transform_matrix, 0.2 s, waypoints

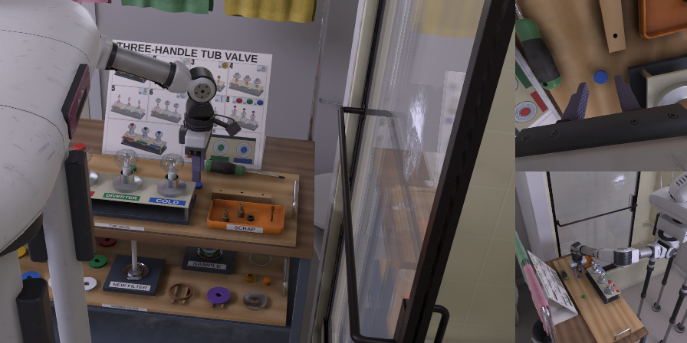R 664 -355 900, -1 0 -100, -99 17 1, 42. Base. Camera -644 -339 1700, 85 -10 -52, -8 -99 7
matrix: -0.166 -0.986 -0.007 0.664 -0.986 0.166 0.003 -0.355 -0.002 0.007 -1.000 0.900; gripper: 0.042
base: 0.000 0.000 0.000

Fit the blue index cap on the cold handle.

matrix: -0.167 -0.986 -0.007 0.664 -0.986 0.167 0.002 -0.355 -0.001 0.007 -1.000 0.900; gripper: 0.038
